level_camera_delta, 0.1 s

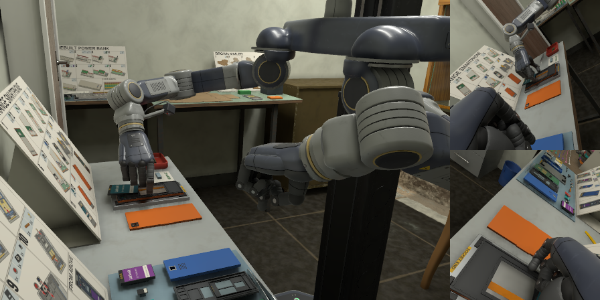R -175 358 806, 6 100 2, 35 0 -94, 34, tips 16 14 111, 15 82 111, 6 44 74, -10 41 66, -21 39 59. L 65 242 501, -23 94 25, 63 34 -70, 0, tips 21 -44 80, 17 -48 124, 6 -44 75, -10 -40 66, -22 -39 60. Base. Camera 380, 1 30 95, 100 -3 0

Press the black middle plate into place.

R476490495500509499501t500500499i500500499m500500500r500500500l501500499 L500500500t500500500i500500500m500500500r500501501l500501501 B500500500
